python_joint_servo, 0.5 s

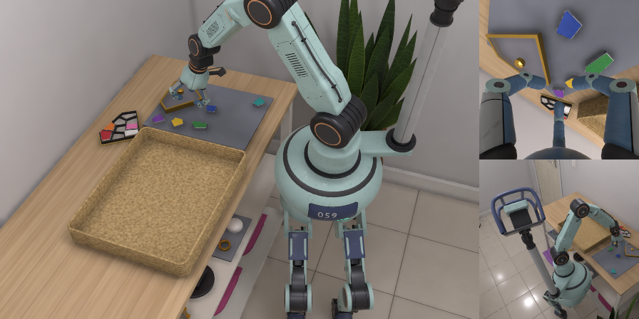R joints 126 30 115 24 23 -136, -336 -439 94, -19 -29 -94, 97 -18 -14, 45, tips 0 -31 133, 26 15 133, -27 15 133. Torso joints 183. Base. Camera 1107 -228 1241, -71 -3 -71, 0 100 -4
arm.servo_j([2.192, 0.526, 2.003, 0.421, 0.394, -2.379])
arm.gripper.move(0.045)
arm.move_thumb(0.000, -0.031, 0.133)
arm.move_index(0.026, 0.015, 0.133)
arm.move_middle(-0.027, 0.015, 0.133)
torso.move(0.183)
base.move(0.000, 0.000, 0.000)

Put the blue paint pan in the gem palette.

arm.servo_j([2.281, 0.565, 2.057, 0.349, 0.419, -2.363])
arm.move_index(0.026, 0.015, 0.132)
arm.move_middle(-0.027, 0.015, 0.132)
